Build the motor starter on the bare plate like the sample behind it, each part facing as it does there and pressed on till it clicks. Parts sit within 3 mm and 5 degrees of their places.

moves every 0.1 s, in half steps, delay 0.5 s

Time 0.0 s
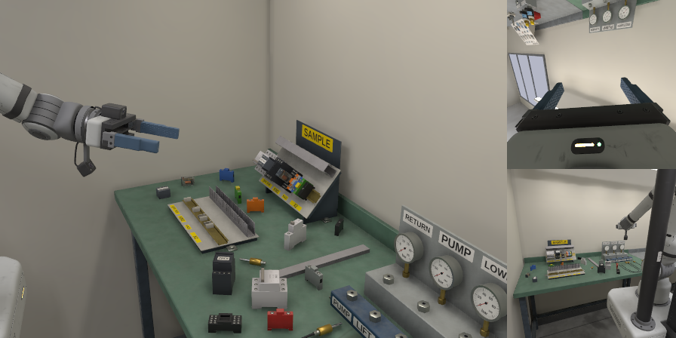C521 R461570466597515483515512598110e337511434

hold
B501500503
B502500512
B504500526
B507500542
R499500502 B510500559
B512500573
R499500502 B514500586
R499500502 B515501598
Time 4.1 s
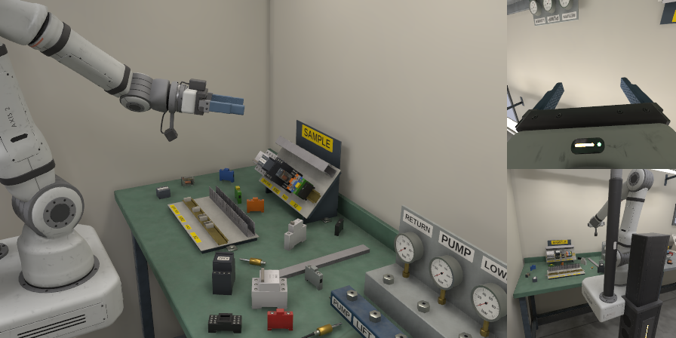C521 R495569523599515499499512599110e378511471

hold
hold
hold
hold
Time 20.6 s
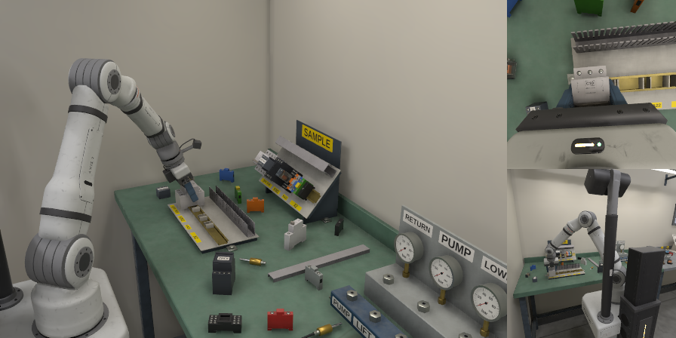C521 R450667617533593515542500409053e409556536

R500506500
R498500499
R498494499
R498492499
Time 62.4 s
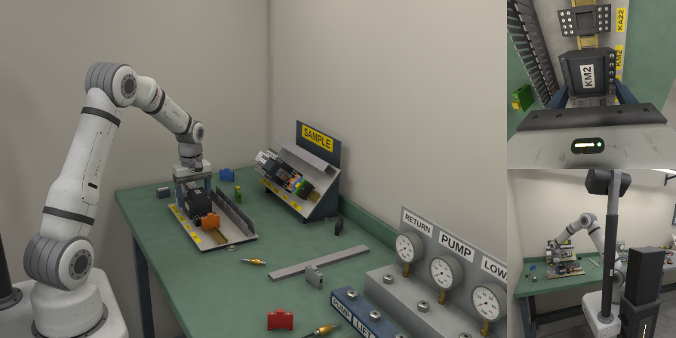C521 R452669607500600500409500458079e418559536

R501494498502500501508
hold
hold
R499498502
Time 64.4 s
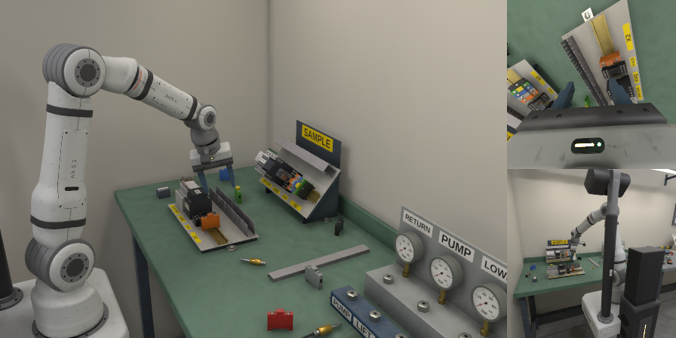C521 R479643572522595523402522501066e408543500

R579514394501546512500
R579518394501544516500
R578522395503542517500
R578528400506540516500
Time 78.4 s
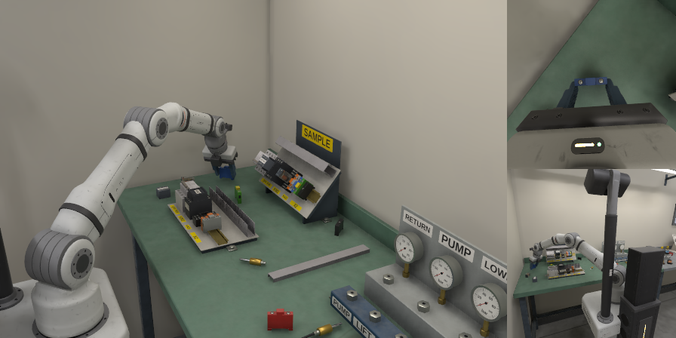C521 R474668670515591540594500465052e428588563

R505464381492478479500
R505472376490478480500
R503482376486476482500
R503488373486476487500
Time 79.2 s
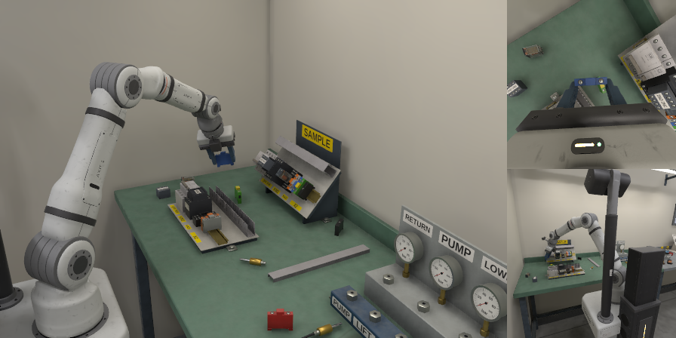C521 R475643628521590539598480494052e419554528

R493518375496468536500
R494524378500470538500
R494538387501476531500
R496550401501482525500
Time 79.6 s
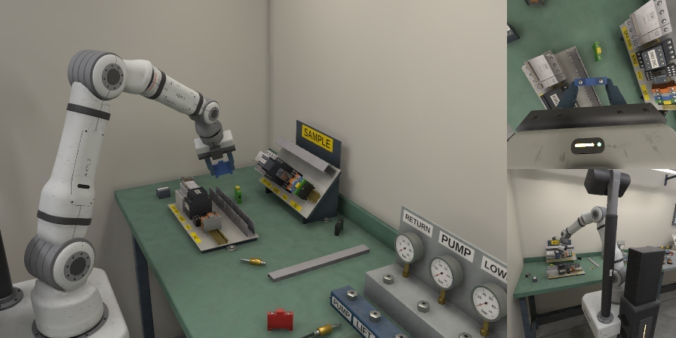C521 R475642602512593536597481515052e416547512

R499566437502488514500
R501572474
R500560496497500501500
R500538500
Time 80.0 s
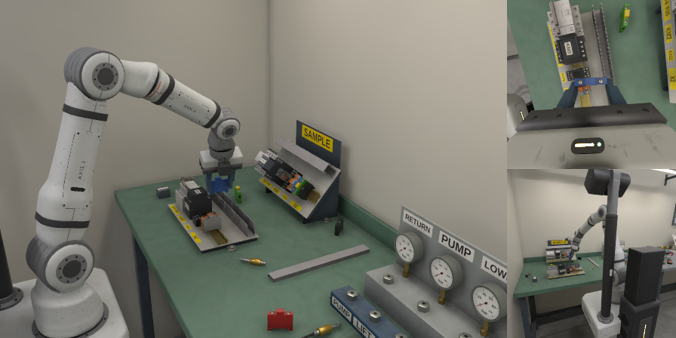C521 R473646576482592534593505536052e420547505

R501518498
R500508500
hold
hold
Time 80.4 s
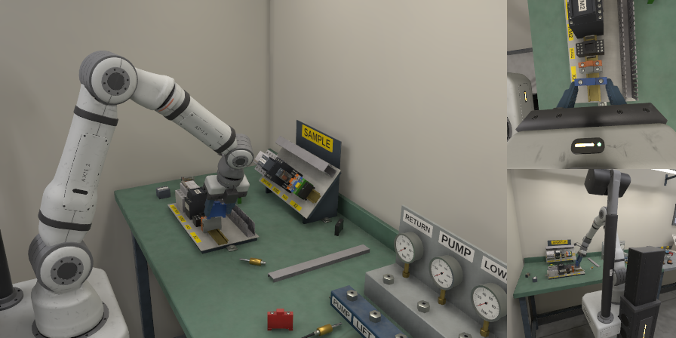C521 R473660565472590534589512543052e428549506

hold
R497504507502498501500
R494510517
R494514517
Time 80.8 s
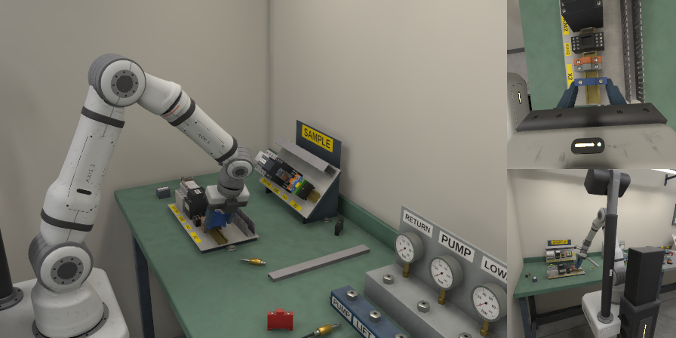C521 R473664565472590533590513542052e429550507

R495514511
R498514504
R499516502
R498514499
R496508498
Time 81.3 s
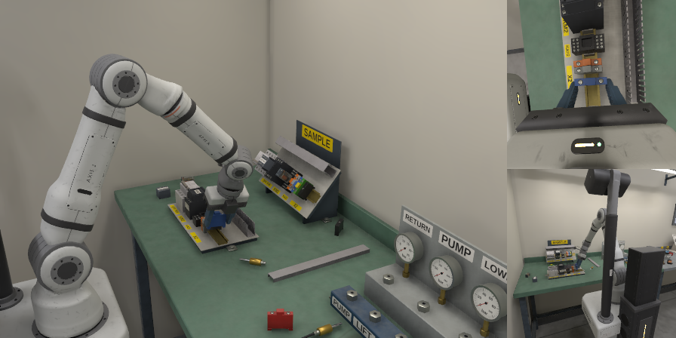C521 R472665567471590533589513543052e430551509

R495502497
R491502496501500498500
R491504496503500493500
R495502496506500487500
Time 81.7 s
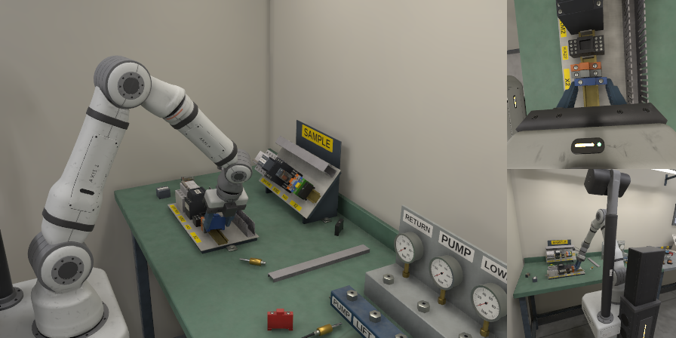C521 R472668568471590534589513543052e432552510

R495502496504500486500
R495504496504500486500
R499504497
R500504500
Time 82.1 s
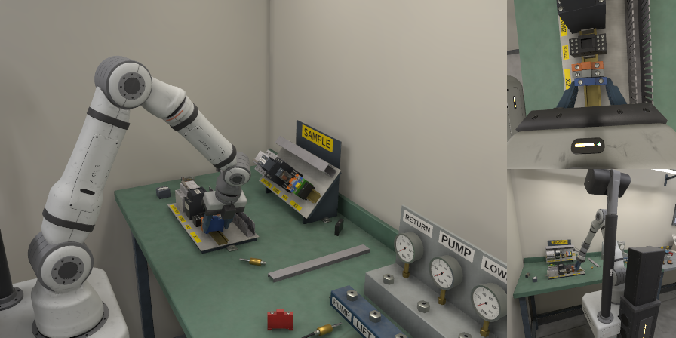C521 R471669568472590535590511543052e430551510

hold
hold
R499510502500500500500
R498516504
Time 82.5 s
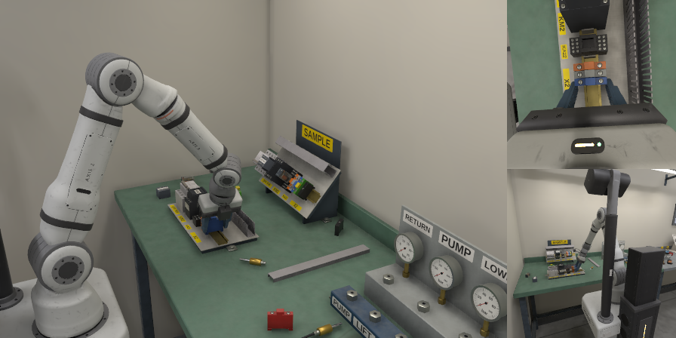C521 R470669567482590540590499543052e427549508

R498524504
R497528505
R497528505
R497526505
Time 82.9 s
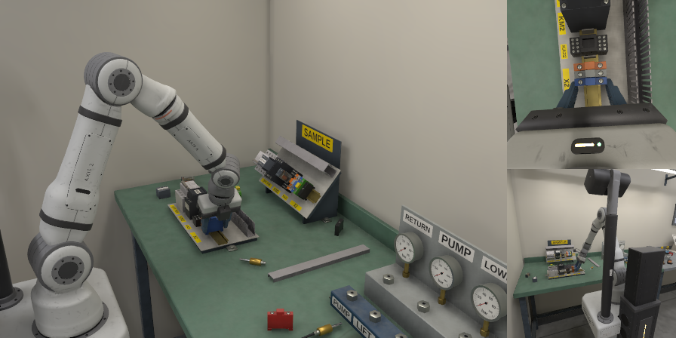C521 R470669568481590539590500543052e427549508

R498518504
R500508500
R500500500
R501496498
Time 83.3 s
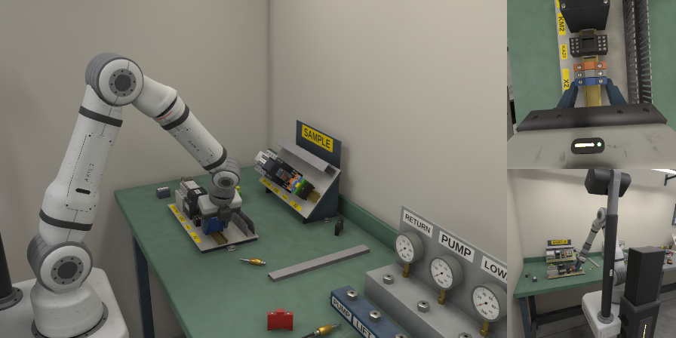C521 R470669568481590540590500543052e428550508

R501494498
hold
hold
R501494498500498500510
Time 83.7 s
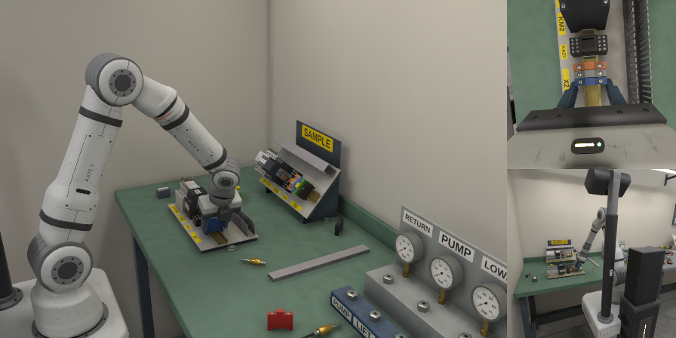C521 R470669568481590540590501543052e427550508

R501494498500498500509
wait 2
R498500499500500500500
hold
R502494496
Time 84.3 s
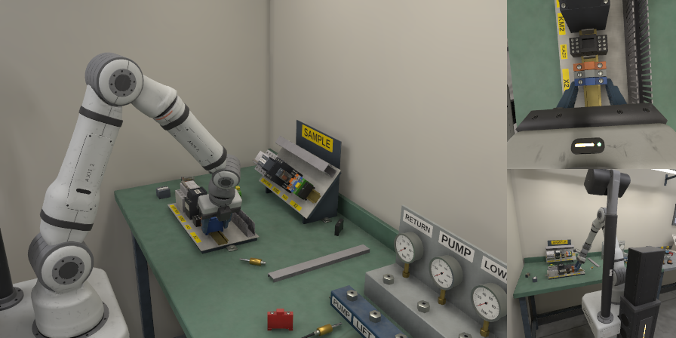C521 R470669568481590540590501543052e427550508

R505480489
R509452485500502500500
R509422485498506499500
R510412502495514497519
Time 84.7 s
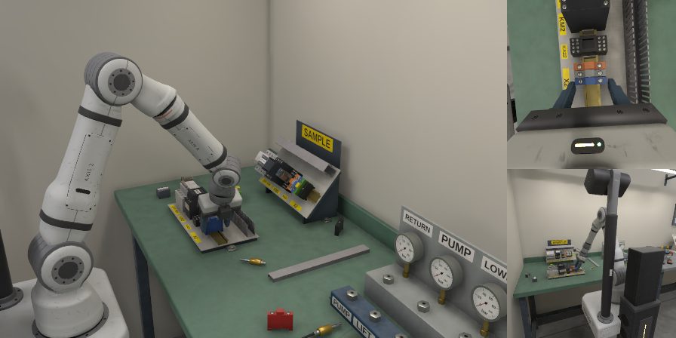C521 R470669568481590540590500543061e427549508

R508424530488530492500
R507444552485540489500
R505458560489544486500
R506470562493548488500
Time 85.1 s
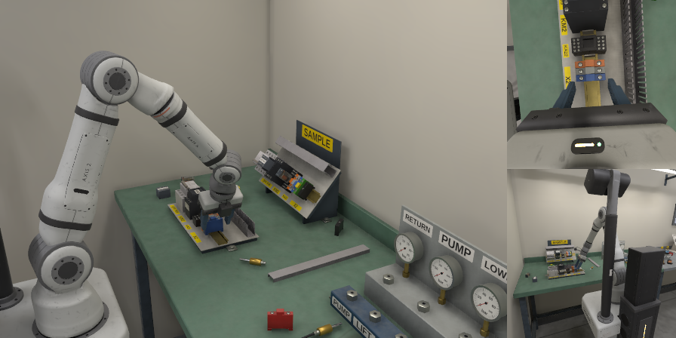C521 R472662565481590540591500542061e422547503

R505478564496550489500
R505484569502552492500
R504486571508554497500
R504490575511556505500
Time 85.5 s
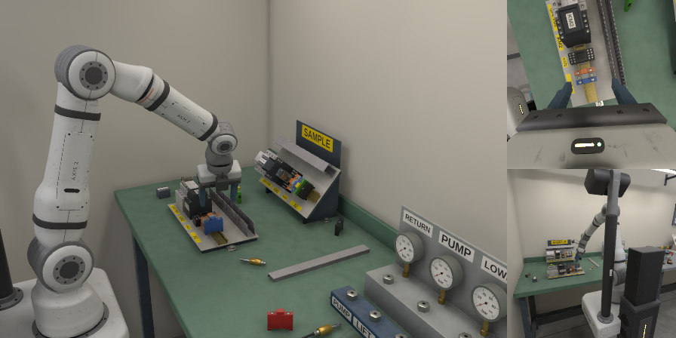C521 R473647572495594534598497522080e413544501

R504496581515560511500
R504502586514562518500
R502508585512564521500
R503514583505564522500
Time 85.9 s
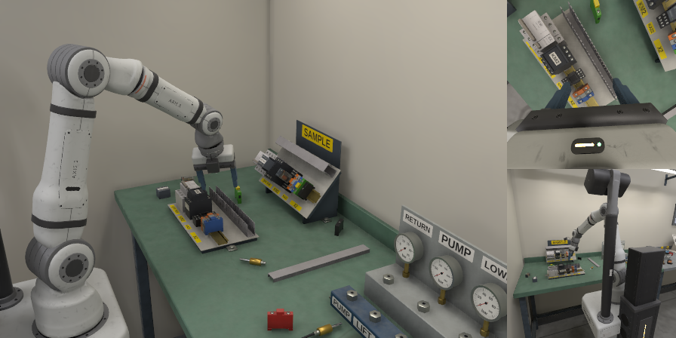C521 R475643586514594531598490486080e411545506

R503522583500564520500
R507532583493564514500
R511542580489564508500
R514552569488558503500
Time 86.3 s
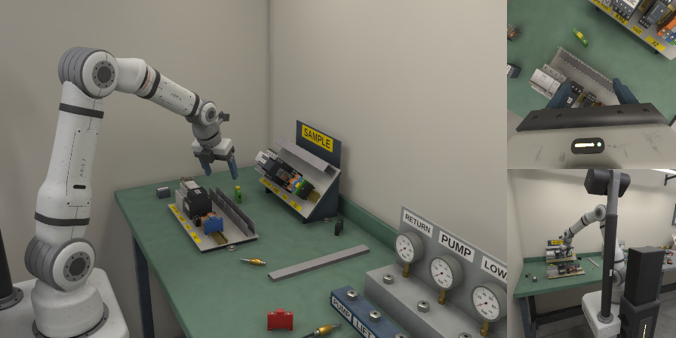C521 R476642603520593531584501445080e416549517

R515558552490546498500
R516554532495530497500
R512540517499514497500
R506524505501504498500
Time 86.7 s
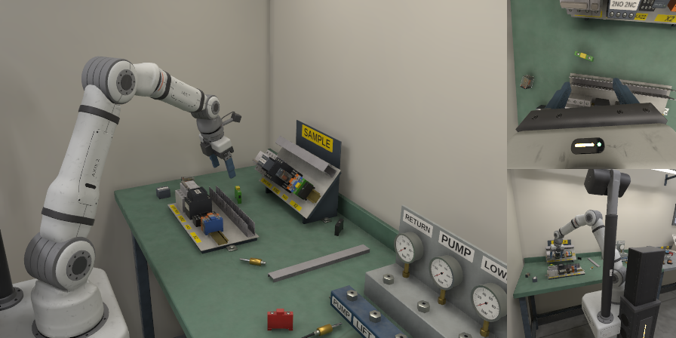C521 R477648620520596519550507414080e422559536

R502512501
hold
R500500500
hold
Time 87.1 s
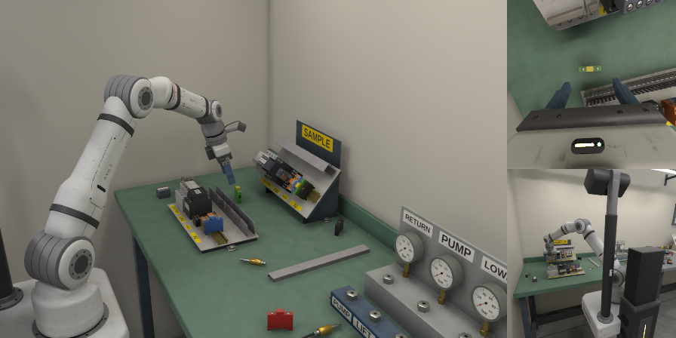C521 R480659630525597506523500403080e426570548

hold
hold
R504510500
R511524501499498502500
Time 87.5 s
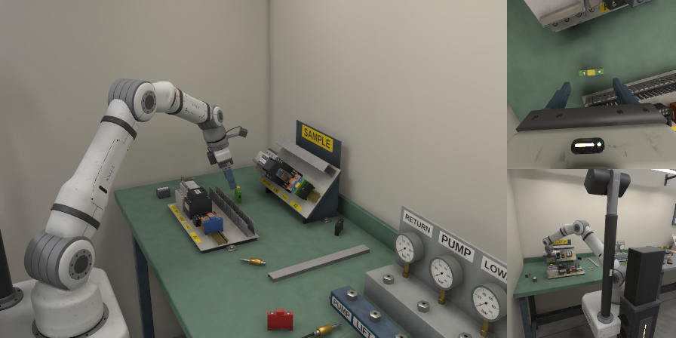C521 R480662630525597506522501402080e426571549

R514540502
R514550504
R512544503
R508532502501500498461
R506518501
R503510499
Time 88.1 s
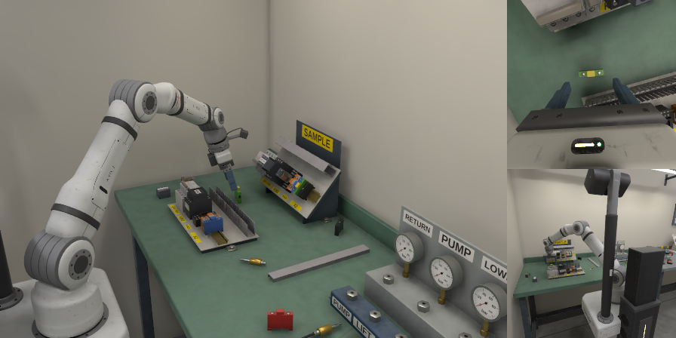C521 R482665630525597506523500403080e428573551

hold
hold
hold
hold
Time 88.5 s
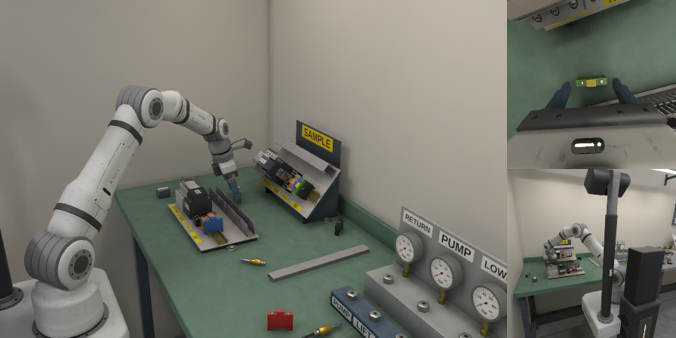C521 R484673631525597506523500403077e429576553

R498480499499498502500
R498456495499492502500
R496426480504474502500
R495410464508454502500
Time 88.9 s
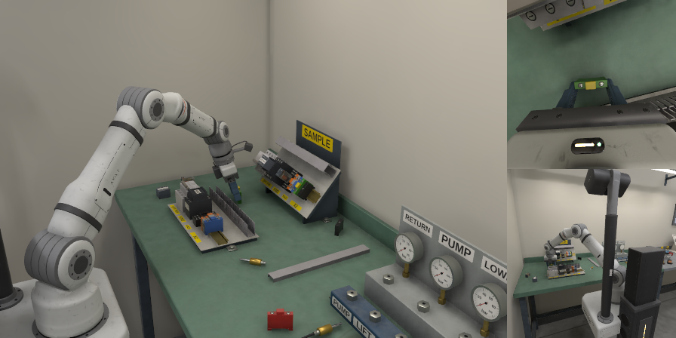C521 R484674631525597506523501403053e430576553

R493412446512442499500
R493428435510436494500
R493446426506436487500
R493458421502436481500
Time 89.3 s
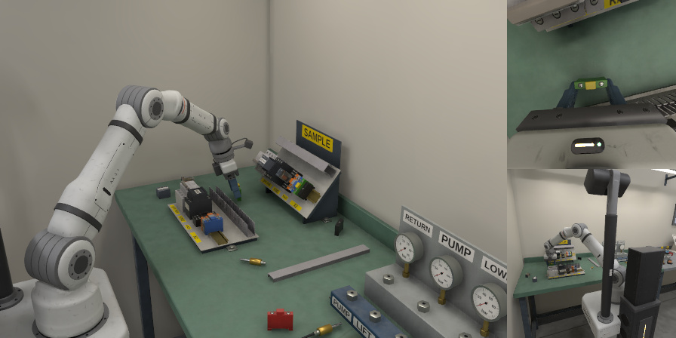C521 R484668630524597507527501404053e428572549

R493468417494436480500
R492476414487436481500
R490486413483438485500
R489492411481438493500
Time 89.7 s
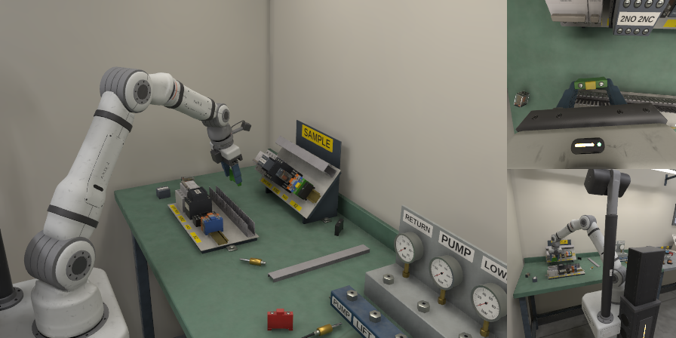C521 R483652619520595524565506424053e424557530

R486498412480436504500
R485502411481436513500
R484510408483438521500
R483514406490440526500
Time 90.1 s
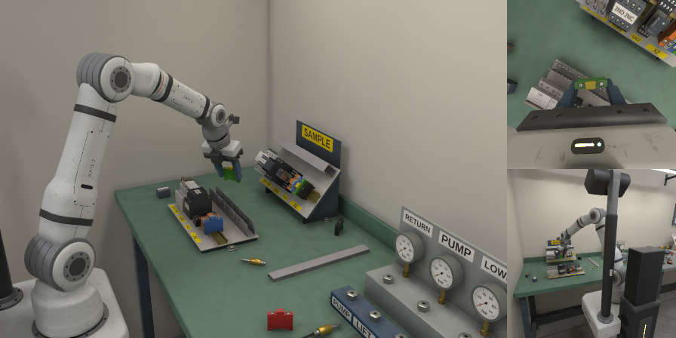C521 R481646601520594529592493461053e418549516

R483528406496446527500
R485544411502454523500
R489560439502472514500
R495568473
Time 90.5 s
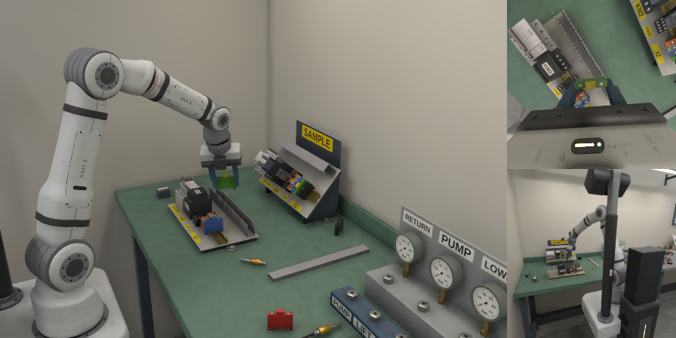C521 R478645583503597523600495506053e418547509

R500558496
R502540501
R500520500
hold
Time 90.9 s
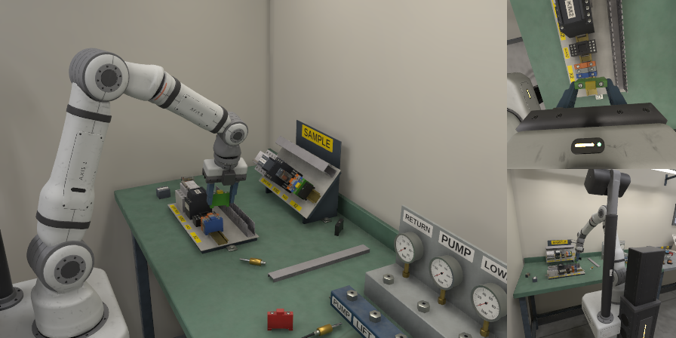C521 R474652564479596519591512541053e423548506

R500500500
R501500498
hold
hold
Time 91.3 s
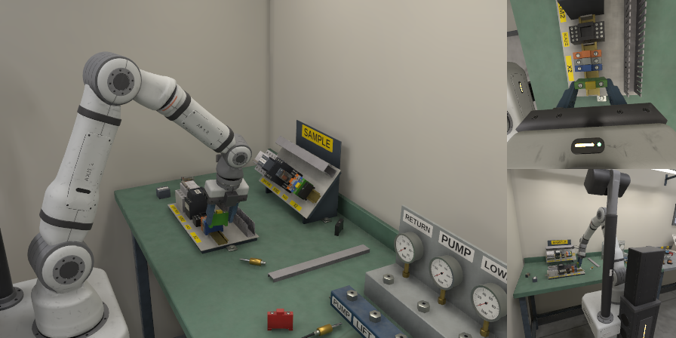C521 R474663562477596518590513542053e427550509

hold
R497504507
R493508514
R492514516497500501500
R495516511
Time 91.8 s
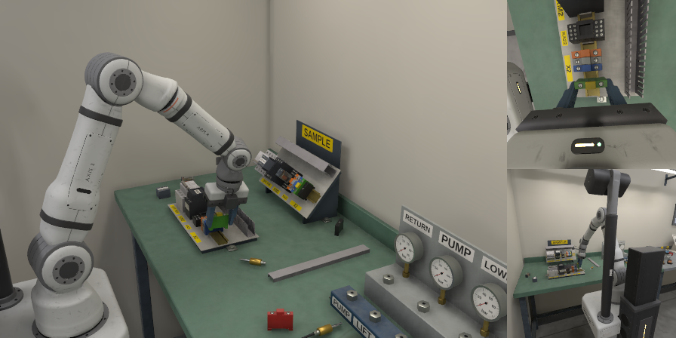C521 R474664562478596518590513542053e427550509

R497518505
R499516502
R498512499
R496508498
R494504495
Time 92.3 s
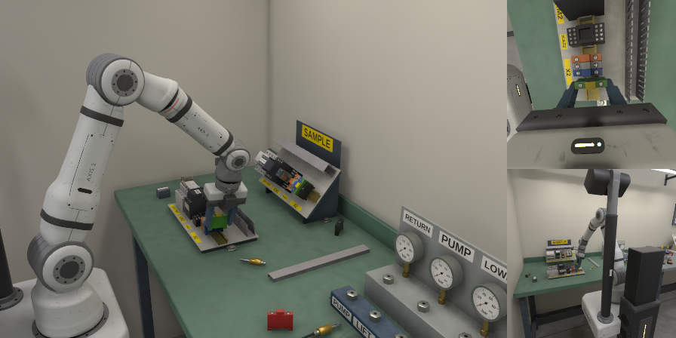C521 R473666565477596517590514542053e428551511

R491502496501498498500
R495502497503498493500
R494502495505500489500
R494502495506500487500
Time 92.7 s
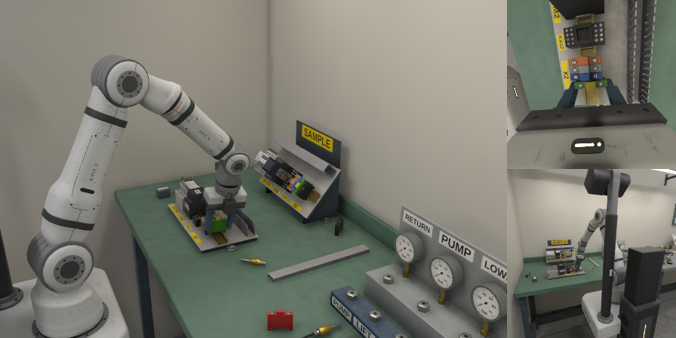C521 R473669565477596517590514542053e429551512

R495502496506498487500
R497502496
R499504497
R501504498
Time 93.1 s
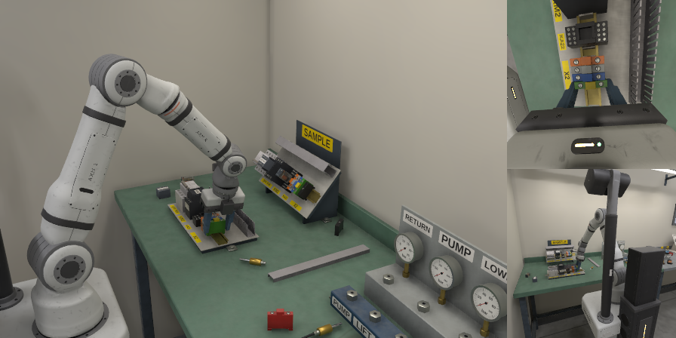C521 R472669565481596519590509543053e427550511

R501504498498500499500
hold
hold
R500510500
